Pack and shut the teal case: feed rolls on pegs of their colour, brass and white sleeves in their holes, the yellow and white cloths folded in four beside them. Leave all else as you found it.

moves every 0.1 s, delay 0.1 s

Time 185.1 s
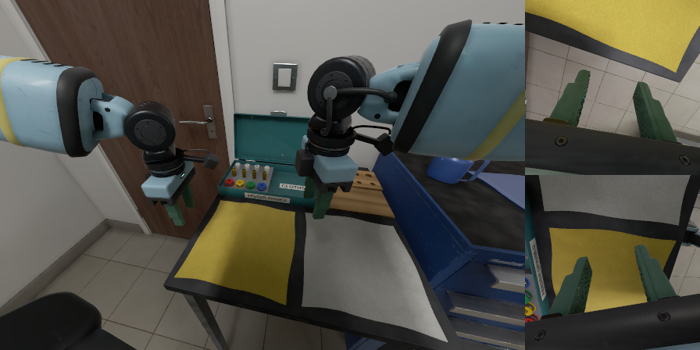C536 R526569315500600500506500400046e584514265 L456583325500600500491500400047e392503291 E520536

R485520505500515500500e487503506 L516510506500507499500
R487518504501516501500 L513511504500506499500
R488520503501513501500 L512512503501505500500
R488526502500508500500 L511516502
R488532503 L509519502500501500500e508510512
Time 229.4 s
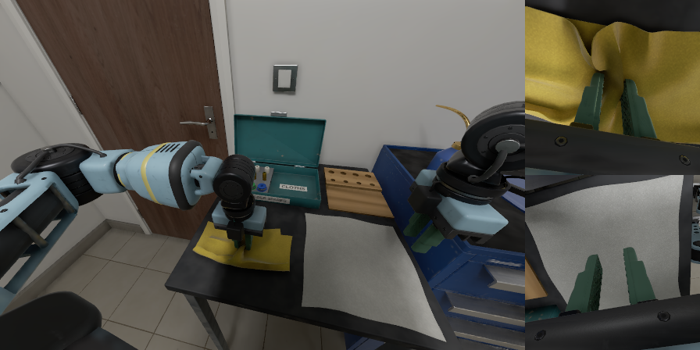C536 R575578301500600500480500402024e620519239 L489605318500600501598501481027e411548316 E520536

L499503500
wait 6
L499504500
hold
L499503500
hold
hold
L499500500500500500500
L499498500
L499494499
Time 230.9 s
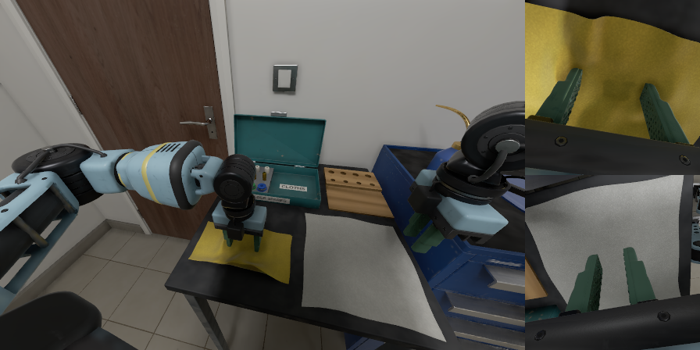C536 R575578301500600500480500402024e620519239 L489605317499600500598501480062e411548316 E520536

L499489498
L499487493
L498489488
L497494484
L496498482
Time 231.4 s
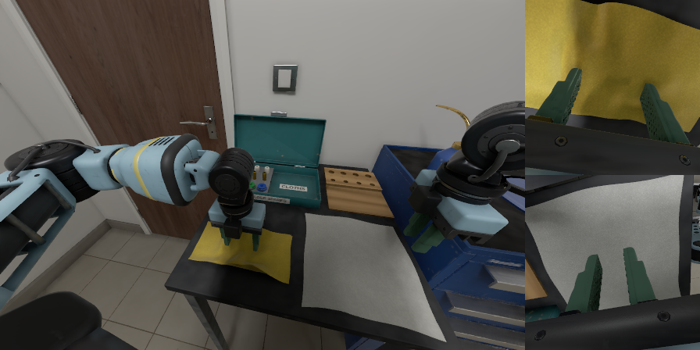C536 R575578301500600500480500402024e620519239 L488600314500600500598500481062e410546316 E520536

L496500482
L496501482
L497504485
L498508490
L499508495
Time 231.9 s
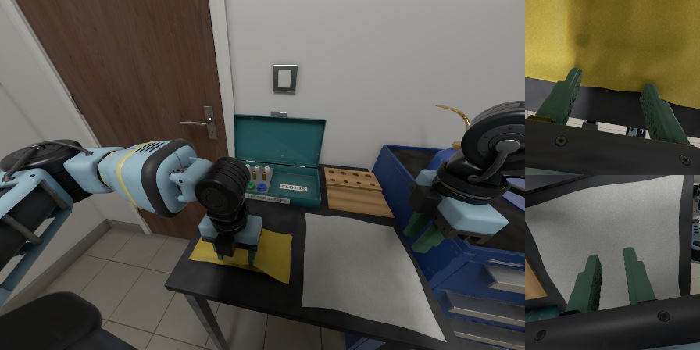C536 R575578301500600500480500402024e620519239 L486601305500600500598500481062e410547316 E520536

L500506498
L500503500
hold
hold
hold
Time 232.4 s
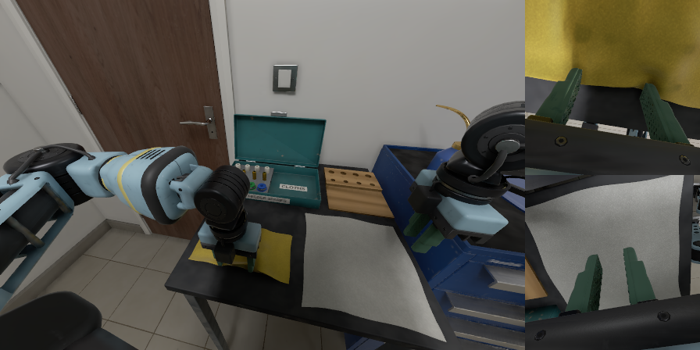C536 R575578301500600500480500402024e620519239 L486603304500600500598500480062e410548316 E520536

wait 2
L500502500
L500503500
L500504500
hold
L500503500
